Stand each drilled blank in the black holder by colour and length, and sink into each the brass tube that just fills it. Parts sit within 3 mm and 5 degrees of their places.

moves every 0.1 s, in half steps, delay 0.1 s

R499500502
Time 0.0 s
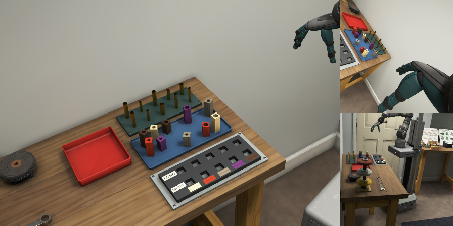C541 R577650464500600500431500573081t513490603i518589604m503590605e639594381

B501504496
B504515487
B509531474
B514545462
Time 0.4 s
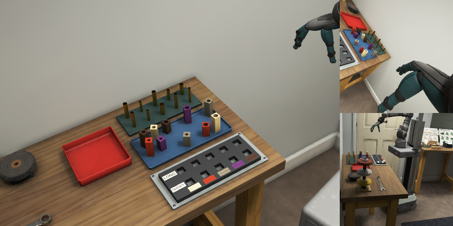C541 R577650464500600500433500574081t513490603i518589604m503590605e637594380

B518555454
B519559450
B519558450
B517552455
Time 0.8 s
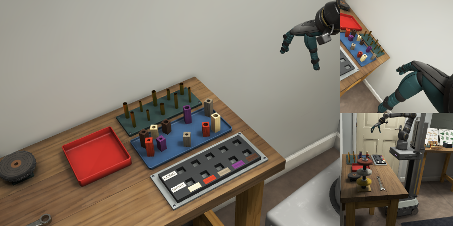C541 R566650458500600500443500582081t513490603i518589604m503590605e618594369

B513542464
B508529475
hold
hold
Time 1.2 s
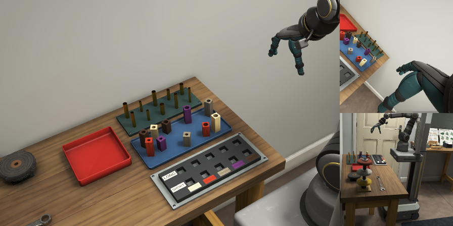C541 R558650456500600500451500587081t513490603i518589604m503590605e600594361

hold
hold
hold
hold
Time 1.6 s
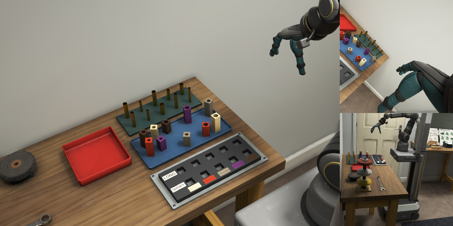C541 R559650456500600500451500587081t513490603i518589604m503590605e599594361

hold
hold
hold
Ri501500500m501500500
Ri502500500
Rm502500500
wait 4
R488508508t500502501i500495501m500497500
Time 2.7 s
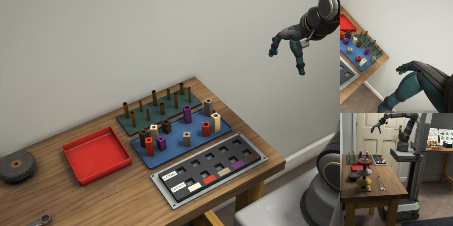C541 R559650456500600500451500587081t513490603i520589604m505590605e599594361

R474520516500502500500t500508501i500489501m500492500
R449538529500510500500t500512501i500486501m500488500
R429552538500520500500t500512501i500488500m500488500
R409566549500534500500i500489500m500488500
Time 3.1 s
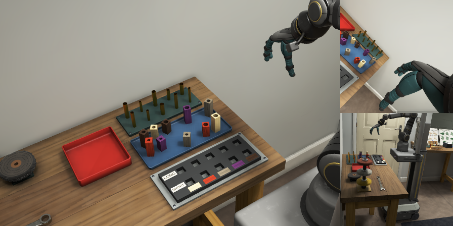C541 R554654459500600500454500589069t513497604i520577606m505581605e596592364

R400576555500548500500t500506499i500489500m500488500
R398580554500558500500t500503498i500496500m500488500
R402578551502564501500t500506499i500495500m500495500
R407576549501570503500t500510500i500497500m500495500
